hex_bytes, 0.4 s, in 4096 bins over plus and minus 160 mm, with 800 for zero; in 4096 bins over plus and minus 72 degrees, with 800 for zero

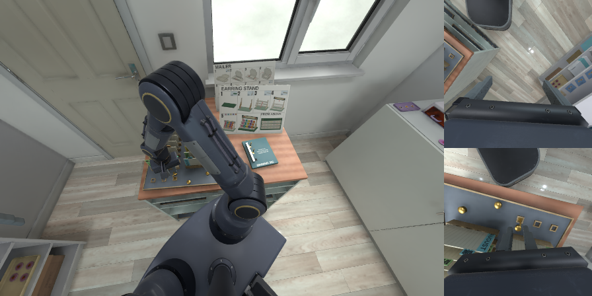R -242 659 306, 1 100 0, -91 0 -42, 22. L -607 455 18, 0 100 0, -69 0 -72, 110. Base. Head -46 56. Camera 756, 0 83 56, 100 0 0

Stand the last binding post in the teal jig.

7EF8398A3800800800CD5800800800800800800000800800800800800
